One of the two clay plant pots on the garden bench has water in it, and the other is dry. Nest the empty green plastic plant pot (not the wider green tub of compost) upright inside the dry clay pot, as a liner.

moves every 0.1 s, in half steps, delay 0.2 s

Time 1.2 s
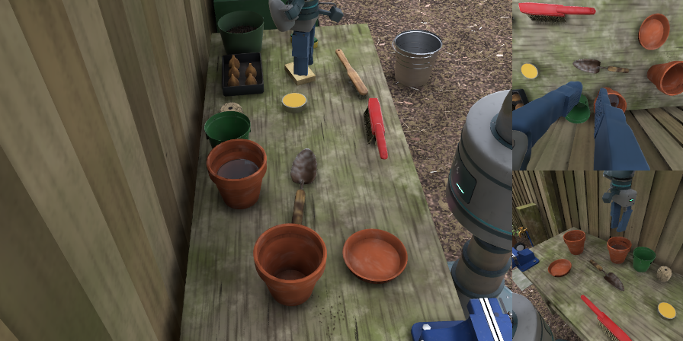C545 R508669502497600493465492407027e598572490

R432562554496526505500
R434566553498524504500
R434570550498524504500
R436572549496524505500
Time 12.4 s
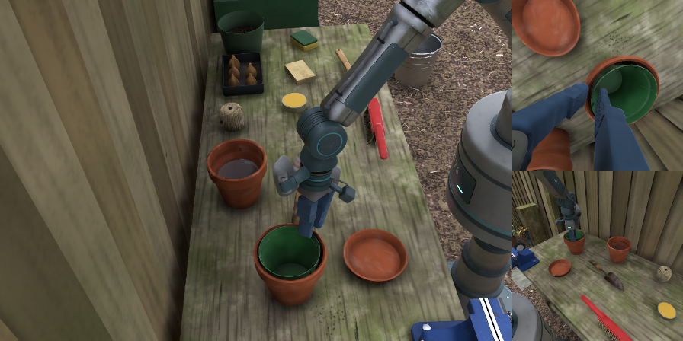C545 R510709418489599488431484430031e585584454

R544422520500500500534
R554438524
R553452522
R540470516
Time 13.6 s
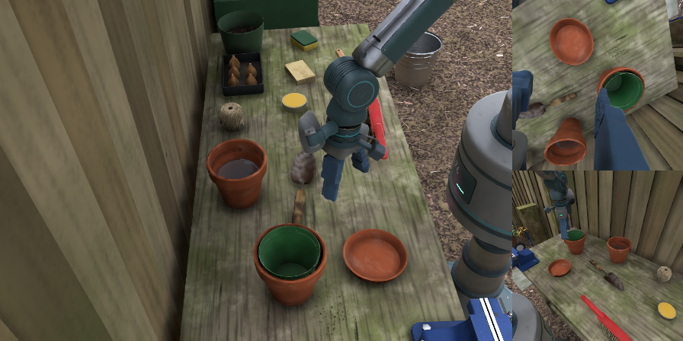C545 R522690423489599489431484430091e601572461

hold
hold
hold
hold
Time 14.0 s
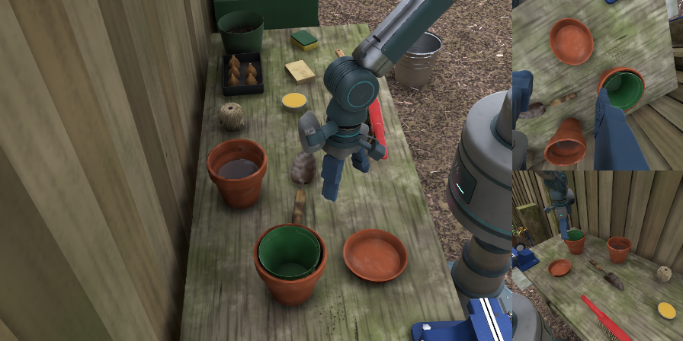C545 R522690423489599489431484430091e601572461

hold
hold
hold
hold
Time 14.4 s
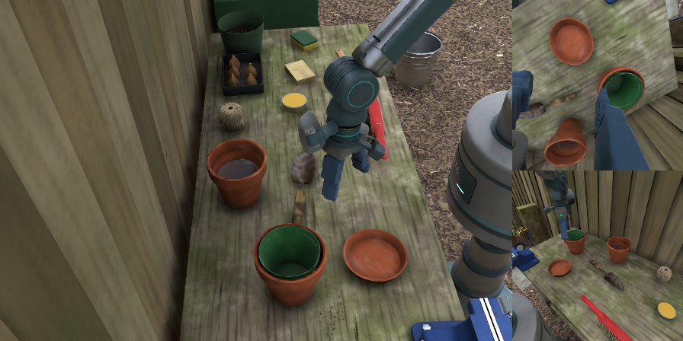C545 R522690423489599489431484430091e601572461

hold
hold
hold
hold
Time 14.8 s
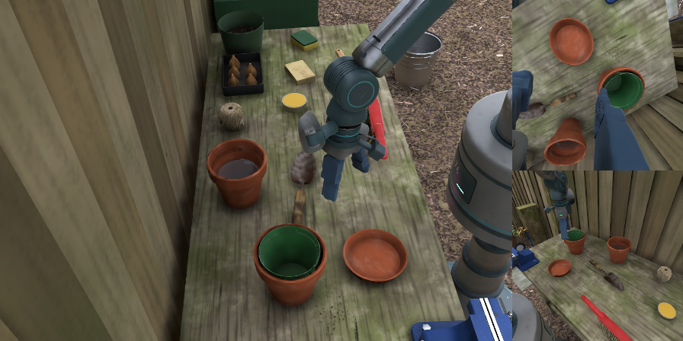C545 R522690423489599489431484430091e601572461

done
